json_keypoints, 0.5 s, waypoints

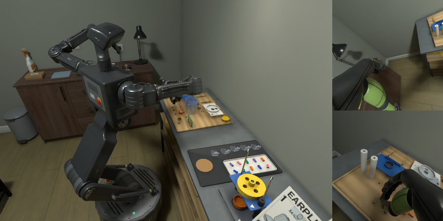R 512 6 82, 9 33 -94, 97 -26 0, 14, tips 15 31 124, 24 59 125, 6 61 126, -10 41 57, -22 41 52. L 314 484 384, 0 0 -100, -100 0 0, 96, tips 15 12 123, 21 -106 124, 4 -106 125, -13 -107 122, -28 -104 102. Base. Camera -376 -891 815, 56 62 -55, 73 -68 -3
{"right": {"points": [501.6, -33.3, 194.9, 495.6, 10.6, 82.1, 528.8, 1.7, 82.1], "thumb": [15.0, 30.5, 124.1], "index": [23.9, 59.3, 125.3], "middle": [6.1, 60.5, 125.5], "ring": [-9.8, 41.0, 57.2], "little": [-21.7, 40.8, 52.3]}, "left": {"points": [314.2, 484.3, 504.1, 256.0, 484.1, 384.2, 372.0, 484.1, 384.1], "thumb": [15.0, 12.0, 123.1], "index": [21.1, -105.6, 124.2], "middle": [4.0, -106.2, 125.3], "ring": [-12.5, -106.9, 121.5], "little": [-28.1, -104.4, 102.2]}, "base": [0.0, 0.0, 0.000]}

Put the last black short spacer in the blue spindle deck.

{"right": {"points": [485.8, -98.3, 279.8, 486.5, -56.4, 166.9, 506.0, -61.5, 166.9], "thumb": [16.1, 43.6, 120.1], "index": [22.9, 54.3, 123.3], "middle": [6.1, 54.5, 122.5], "ring": [-10.7, 42.4, 55.8], "little": [-21.6, 41.4, 50.8]}, "left": {"points": [314.1, 484.2, 504.2, 256.0, 484.0, 384.2, 372.0, 484.0, 384.1]}}
